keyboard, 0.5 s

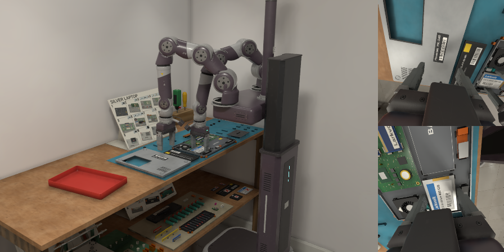R 56 760 2052, 1 100 0, 79 -1 -61, 76. L -117 696 1911, -1 100 0, 62 0 79, 80. Base. Camera 785, 0 30 95, 100 0 0

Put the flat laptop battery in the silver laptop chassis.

R> d1 r22 w1 x1 L> d1 f1 w1
